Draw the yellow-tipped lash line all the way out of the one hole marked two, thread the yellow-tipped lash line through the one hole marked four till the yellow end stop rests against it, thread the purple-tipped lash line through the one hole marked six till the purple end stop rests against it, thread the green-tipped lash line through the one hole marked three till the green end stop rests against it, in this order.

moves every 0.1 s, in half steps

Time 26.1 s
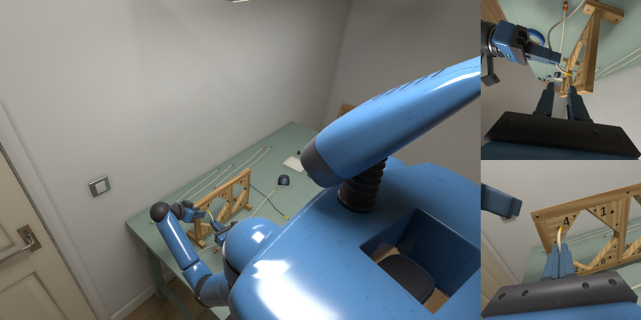C537 R478755468437507577578505563005e591741401 L467733462553561559423506563027e484730372

R500500500
R494500502
R487498502
R484498505
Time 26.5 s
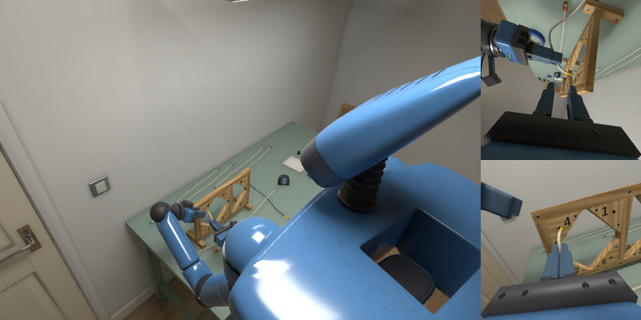C537 R477754468437507577578505563005e590740402 L467733462553561559423506563027e484730372

R485502506
R489500508
R490500507
R490500507
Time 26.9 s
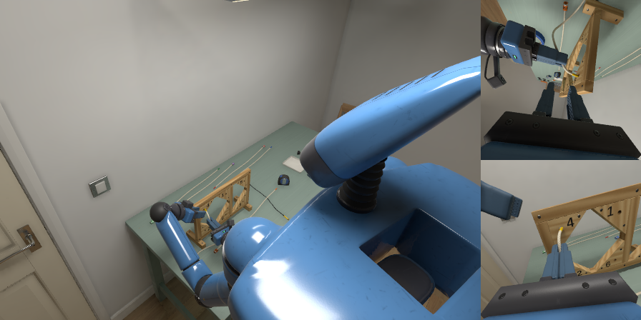C537 R474755470437507577578505563005e587740403 L467733462553561559423506563027e484730372

R493498508
R496498505
R498500501
hold
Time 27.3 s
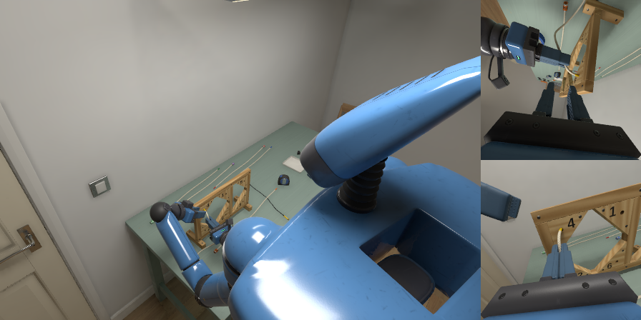C537 R473755471437507577578505563005e586739403 L467733462553561559423506563027e484730372

hold
R505500504 L494498499505504506503
R510502507 L486498498509510516500
R512502509 L475498496513518528500
